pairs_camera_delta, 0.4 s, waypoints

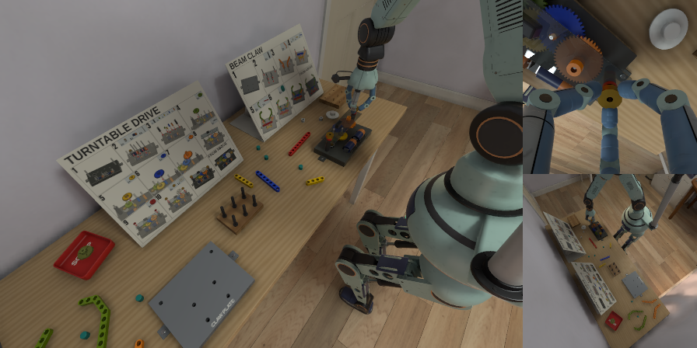R 338 -240 881, 6 65 76, 52 -67 53, 20, tips 0 -18 146, 16 9 147, -16 9 146. Base. Camera 1355, -6 -65 -76

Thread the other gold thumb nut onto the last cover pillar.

position x=+0 y=+0 z=+0 rotation rx=+3.2 ry=+30.9 rz=+36.8 grip=-14 thumb thumb_x=+0 thumb_y=+11 thumb_z=-4 index index_x=-15 index_y=-6 index_z=-8 middle middle_x=+11 middle_y=-8 middle_z=-7 | base forward=+0 left=+0 turn_left=+0.0
